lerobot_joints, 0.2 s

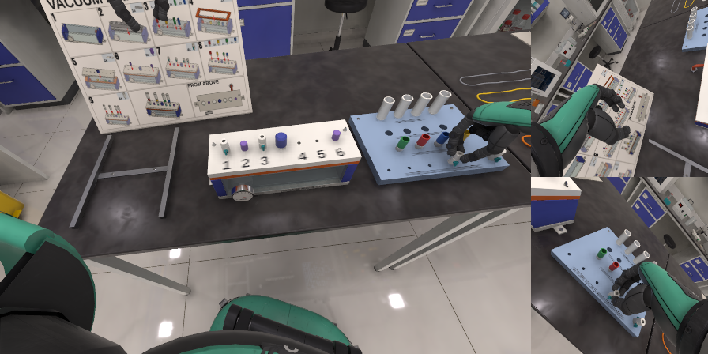R joints 100 72 -95 108 89 -48 -2, 535 -250 874, -1 -1 -100, 79 61 -1, 5, tips 16 36 124, 24 58 125, 6 55 125, -10 40 63, -21 40 56. L joints 138 80 -103 104 99 -75 5, 507 351 1087, 0 0 -100, -94 34 0, 36, tips 15 -21 124, 24 -72 125, 7 -73 125, -10 -40 66, -22 -39 59. Torso joints 196. Base. Head 17 46. Camera 154 24 1231, 52 21 -83, 29 -96 -5
{"right_j1.pos": 99.5, "right_j2.pos": 72.1, "right_j3.pos": -95.2, "right_j4.pos": 107.6, "right_j5.pos": 89.1, "right_j6.pos": -47.9, "right_j7.pos": -2.4, "right_grip.pos": 6, "right_thumb_x.pos": 15.7, "right_thumb_y.pos": 35.9, "right_thumb_z.pos": 123.9, "right_index_x.pos": 23.8, "right_index_y.pos": 58.2, "right_index_z.pos": 124.9, "right_middle_x.pos": 5.8, "right_middle_y.pos": 54.6, "right_middle_z.pos": 125.1, "right_ring_x.pos": -10.0, "right_ring_y.pos": 40.3, "right_ring_z.pos": 62.5, "right_little_x.pos": -21.1, "right_little_y.pos": 40.1, "right_little_z.pos": 56.0, "left_j1.pos": 138.1, "left_j2.pos": 80.3, "left_j3.pos": -102.6, "left_j4.pos": 103.9, "left_j5.pos": 99.1, "left_j6.pos": -75.0, "left_j7.pos": 5.0, "left_grip.pos": 38, "left_thumb_x.pos": 14.7, "left_thumb_y.pos": -21.3, "left_thumb_z.pos": 124.3, "left_index_x.pos": 24.1, "left_index_y.pos": -72.1, "left_index_z.pos": 125.3, "left_middle_x.pos": 6.6, "left_middle_y.pos": -72.7, "left_middle_z.pos": 125.4, "left_ring_x.pos": -9.9, "left_ring_y.pos": -39.9, "left_ring_z.pos": 65.9, "left_little_x.pos": -21.7, "left_little_y.pos": -39.5, "left_little_z.pos": 59.0, "t1.pos": 196.3, "forward.pos": 0.0, "left.pos": 0.0, "turn_left.pos": 0.0, "pan.pos": 17.2, "tilt.pos": 45.8}

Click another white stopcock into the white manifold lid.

{"right_j1.pos": 104.1, "right_j2.pos": 71.9, "right_j3.pos": -96.8, "right_j4.pos": 108.8, "right_j5.pos": 90.2, "right_j6.pos": -50.1, "right_j7.pos": -0.8, "right_grip.pos": 0, "right_thumb_x.pos": 16.1, "right_thumb_y.pos": 46.6, "right_thumb_z.pos": 120.4, "right_index_x.pos": 22.8, "right_index_y.pos": 53.2, "right_index_z.pos": 123.4, "right_middle_x.pos": 5.5, "right_middle_y.pos": 48.5, "right_middle_z.pos": 122.1, "right_ring_x.pos": -10.1, "right_ring_y.pos": 40.3, "right_ring_z.pos": 60.3, "right_little_x.pos": -20.3, "right_little_y.pos": 40.3, "right_little_z.pos": 54.8, "left_j1.pos": 138.1, "left_j2.pos": 80.4, "left_j3.pos": -102.6, "left_j4.pos": 103.9, "left_j5.pos": 99.1, "left_j6.pos": -75.0, "left_j7.pos": 5.0, "left_grip.pos": 38, "left_thumb_x.pos": 14.8, "left_thumb_y.pos": -21.4, "left_thumb_z.pos": 124.3, "left_index_x.pos": 24.0, "left_index_y.pos": -71.7, "left_index_z.pos": 125.3, "left_middle_x.pos": 6.6, "left_middle_y.pos": -72.8, "left_middle_z.pos": 125.4, "left_ring_x.pos": -9.9, "left_ring_y.pos": -39.9, "left_ring_z.pos": 65.8, "left_little_x.pos": -21.3, "left_little_y.pos": -39.6, "left_little_z.pos": 58.6, "t1.pos": 196.5, "forward.pos": 0.0, "left.pos": 0.0, "turn_left.pos": 0.0, "pan.pos": 17.2, "tilt.pos": 45.8}
